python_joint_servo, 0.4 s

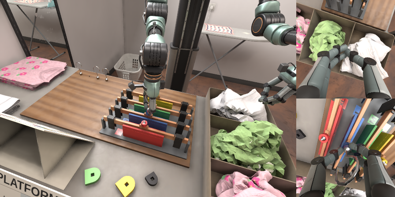R joints 34 1 54 1 -88 167, 593 -246 962, 0 0 -100, -98 -21 0, 10, tips 0 -15 145, 12 16 146, -12 10 146. L joints 33 5 68 30 -100 3, 588 181 1046, 1 -42 -91, -100 0 -1, 0, tips 0 6 144, 12 -3 146, -12 -3 146. Torso joints 937. Base. Camera 1045 -266 1397, -76 2 -64, -3 100 6
right.servo_j([0.601, 0.016, 0.935, 0.015, -1.537, 2.919])
right.gripper.move(0.010)
right.move_thumb(0.000, -0.015, 0.145)
right.move_index(0.012, 0.016, 0.146)
right.move_middle(-0.012, 0.010, 0.146)
left.servo_j([0.568, 0.089, 1.184, 0.516, -1.742, 0.045])
left.gripper.move(0.000)
left.move_thumb(0.000, 0.006, 0.144)
left.move_index(0.012, -0.003, 0.146)
left.move_middle(-0.012, -0.003, 0.146)
torso.move(0.937)
base.move(0.000, 0.000, 0.000)

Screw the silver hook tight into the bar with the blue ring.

right.servo_j([0.595, 0.015, 0.948, 0.013, -1.545, 2.648])
right.gripper.move(0.019)
right.move_thumb(0.000, -0.018, 0.145)
right.move_index(0.012, 0.018, 0.146)
right.move_middle(-0.012, 0.018, 0.146)
left.move_thumb(0.000, 0.005, 0.144)
left.move_index(0.012, -0.002, 0.146)
left.move_middle(-0.012, -0.002, 0.146)
